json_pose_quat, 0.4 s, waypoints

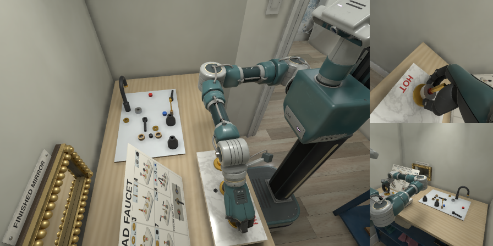R 393 290 88, 1 2 -100, -6 100 1, 30, tips 15 25 124, 24 70 125, 6 69 126, -10 43 56, -22 42 51. Base. Camera 566 456 717, -7 -67 -74, -99 12 -2
{"arm": {"position": [0.393, 0.290, 0.088], "rotation": [0.005, -0.032, 0.999, 0.007], "gripper": 0.030, "thumb": [0.015, 0.025, 0.124], "index": [0.024, 0.070, 0.125], "middle": [0.006, 0.069, 0.126], "ring": [-0.010, 0.043, 0.056], "little": [-0.022, 0.042, 0.051]}, "base": [0.000, 0.000, 0.000]}

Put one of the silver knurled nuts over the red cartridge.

{"arm": {"position": [0.393, 0.290, 0.087], "rotation": [0.005, 0.259, 0.966, 0.010], "gripper": 0.016, "thumb": [0.016, 0.036, 0.122], "index": [0.023, 0.064, 0.124], "middle": [0.006, 0.063, 0.124], "little": [-0.021, 0.041, 0.052]}}
